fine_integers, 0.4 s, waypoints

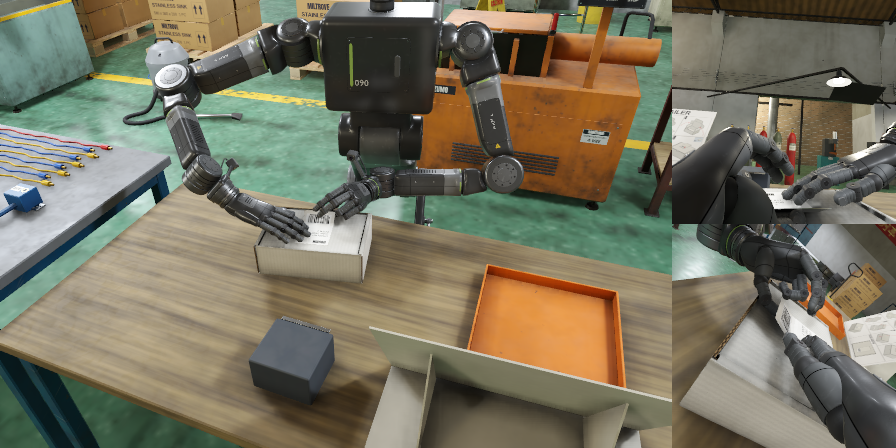R 406 -221 47, 3 19 -98, 9 98 19, 31, tips 56 104 74, 27 144 95, 5 156 99, -17 145 97, -40 123 85. L 362 -103 109, 59 -72 -35, -67 -21 -71, 36, tips 16 -22 123, 24 -72 125, 6 -73 125, -10 -40 64, -21 -40 58. Base. Camera 1310 136 778, -79 -17 -59, -18 98 -4
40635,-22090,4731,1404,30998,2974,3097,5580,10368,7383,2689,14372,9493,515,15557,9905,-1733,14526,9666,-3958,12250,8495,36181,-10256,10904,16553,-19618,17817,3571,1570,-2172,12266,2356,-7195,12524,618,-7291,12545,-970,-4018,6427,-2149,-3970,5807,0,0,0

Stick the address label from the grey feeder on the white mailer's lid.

40467,-22367,3944,1454,31208,2256,1597,5583,10370,7375,2691,14163,9884,413,14317,11271,-1759,14005,10266,-3969,12234,8503,35903,-10397,10598,16513,-19646,17711,5343,1691,-487,12362,2353,-7204,12558,606,-7302,12541,-970,-4015,6572,-2145,-3859,5996,-7,-4,-2
